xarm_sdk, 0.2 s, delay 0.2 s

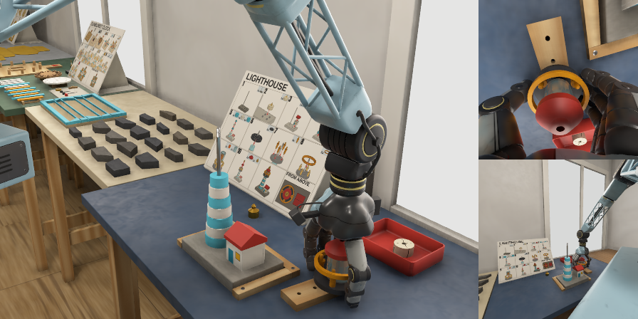R 491 -526 28, 3 3 -100, 65 76 4, 91, tips 0 -59 176, 30 50 178, 0 55 178, -30 51 178. Camera -281 -840 576, 76 53 -37, 57 -82 0
arm.set_servo_cartesian([490.8, -525.5, 27.7, 177.9, 0.2, 139.3])
arm.set_gripper_position(508)
arm.move_thumb(0.0, -59.1, 176.3)
arm.move_index(30.3, 50.4, 177.8)
arm.move_middle(0.0, 55.3, 177.9)
arm.move_ring(-30.3, 50.5, 178.2)

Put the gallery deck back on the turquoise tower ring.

arm.set_servo_cartesian([490.5, -525.3, 27.9, 177.8, 0.2, 139.3])
arm.set_gripper_position(397)
arm.move_thumb(0.0, -26.2, 171.3)
arm.move_index(30.3, 33.4, 175.8)
arm.move_middle(0.0, 35.0, 175.9)
arm.move_ring(-30.3, 34.9, 176.2)
